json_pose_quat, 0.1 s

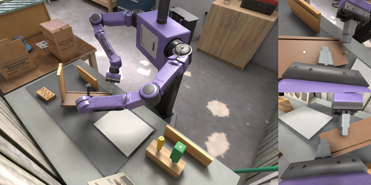R 428 63 828, 50 70 -51, 85 -49 18, 0. L 520 67 822, -45 -63 -64, -81 58 -1, 0. Base. Camera 644 773 1624, -35 -58 -74, -88 48 4
{"right": {"position": [0.428, 0.063, 0.828], "rotation": [0.177, -0.728, -0.475, -0.462], "gripper": 0.000}, "left": {"position": [0.520, 0.067, 0.822], "rotation": [0.378, 0.412, -0.805, 0.198], "gripper": 0.000}, "base": [0.000, 0.000, 0.000]}

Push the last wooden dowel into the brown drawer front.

{"right": {"position": [0.432, 0.062, 0.811], "rotation": [0.176, -0.732, -0.474, -0.457]}, "left": {"position": [0.522, 0.068, 0.816], "rotation": [0.376, 0.414, -0.806, 0.193]}}
